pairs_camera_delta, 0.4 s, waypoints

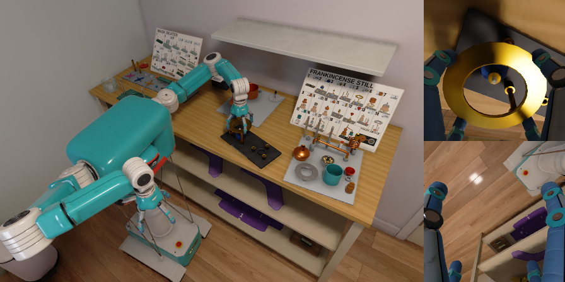R -191 241 876, 8 71 70, 48 -64 60, 126, tips 0 -73 123, 72 0 123, 0 72 123, -72 0 123. L 137 -84 1272, 8 71 70, 95 -27 17, 108, tips 0 61 125, 60 0 124, 0 -60 124, -61 0 124. Base. Camera 1798, -8 -71 -70

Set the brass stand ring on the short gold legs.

R: position x=+0 y=+0 z=+0 index index_x=+0 index_y=+0 index_z=+0 ring ring_x=+0 ring_y=+0 ring_z=+0 | L: position x=+0 y=+5 z=+5 rotation rx=+0.1 ry=+0.2 rz=-0.3 grip=-15 thumb thumb_x=+0 thumb_y=-9 thumb_z=+1 index index_x=-22 index_y=+3 index_z=+1 middle middle_x=+0 middle_y=+20 middle_z=+1 ring ring_x=+21 ring_y=+3 ring_z=+1 | base forward=+0 left=+0 turn_left=+0.0
